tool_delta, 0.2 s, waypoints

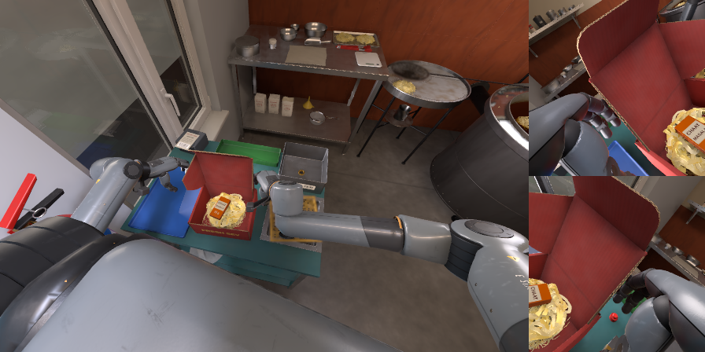R -9 589 344, -13 99 9, -22 -12 97, 63, tips 16 8 123, 28 89 123, 6 85 125, -16 84 121. L -299 587 392, 16 99 6, -53 13 -84, 62, tips 17 -9 124, 28 -91 123, 6 -84 125, -16 -85 121. Base. Head 22 55. Camera 797, 0 82 57, 100 0 0

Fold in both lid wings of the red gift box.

R493507491497508503497t501501501i500496501m500499500r500500500 L493493491503508497498t500500500i500504501m500500500r500501500 B500500500
